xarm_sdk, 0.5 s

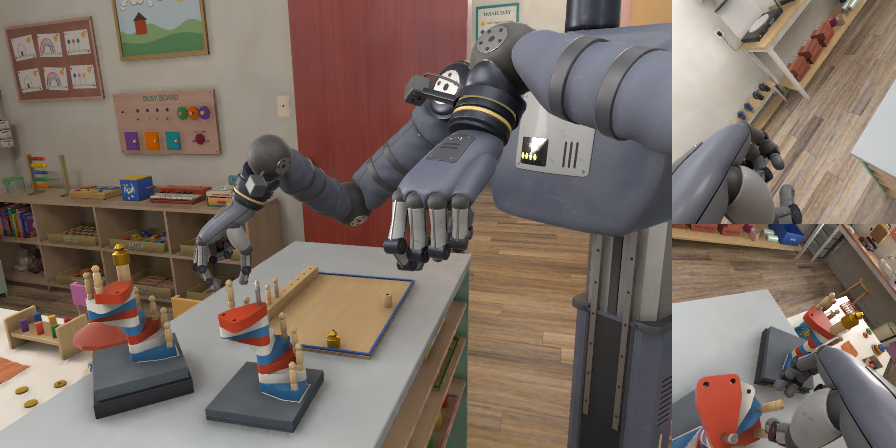R 507 -339 219, -8 4 -100, 88 -46 -9, 31, tips 15 24 124, 23 70 126, 6 70 125, -10 41 64, -22 40 57. L 453 114 354, 0 0 -100, -98 -18 0, 9, tips 18 -30 106, 18 -64 107, 7 -44 74, -10 -40 66, -22 -39 59. Base. Camera 782 494 541, -49 -83 -26, -85 52 -5
right.set_servo_cartesian([507.5, -338.9, 218.5, -174.7, 0.1, 62.4])
right.set_gripper_position(273)
right.move_thumb(14.8, 24.1, 124.1)
right.move_index(23.3, 69.9, 125.6)
right.move_middle(6.4, 69.9, 125.0)
right.move_ring(-9.9, 40.8, 63.7)
right.move_little(-21.8, 39.6, 56.6)
left.set_servo_cartesian([452.7, 114.4, 353.6, -180.0, -0.2, -79.5])
left.set_gripper_position(81)
left.move_thumb(17.7, -29.6, 106.2)
left.move_index(17.6, -63.9, 107.5)
left.move_middle(6.5, -43.6, 73.8)
left.move_ring(-10.0, -40.4, 65.8)
left.move_little(-21.8, -39.4, 59.1)
base.move(0.0, 0.0, 0.0)

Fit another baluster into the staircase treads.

right.set_servo_cartesian([519.4, -346.0, 232.1, -174.7, 0.1, 62.4])
right.set_gripper_position(269)
right.move_thumb(14.9, 23.7, 124.1)
right.move_index(23.3, 69.8, 125.6)
right.move_middle(6.4, 70.1, 125.0)
right.move_ring(-9.9, 40.5, 66.5)
right.move_little(-21.6, 39.6, 59.0)
left.set_servo_cartesian([452.8, 114.5, 353.5, -180.0, -0.3, -79.5])
left.set_gripper_position(83)
left.move_thumb(17.7, -29.3, 106.3)
left.move_index(17.6, -63.9, 107.3)
left.move_middle(6.5, -43.7, 73.6)
left.move_ring(-10.0, -40.5, 65.6)
left.move_little(-21.4, -39.9, 58.8)
